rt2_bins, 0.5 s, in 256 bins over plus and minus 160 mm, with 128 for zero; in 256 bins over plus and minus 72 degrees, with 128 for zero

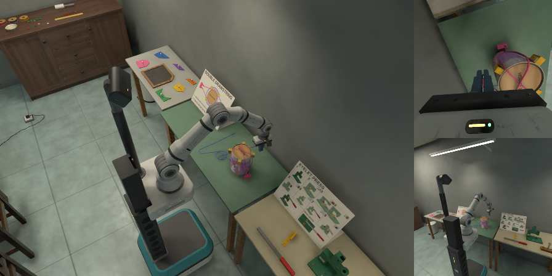R 665 -77 226, 1 -1 -100, -98 17 -1, 3. Base. Camera -224 -936 1718, 33 57 -76, 86 -52 -2

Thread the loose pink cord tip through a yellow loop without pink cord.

0 98 144 110 129 128 116 254 128 128 128
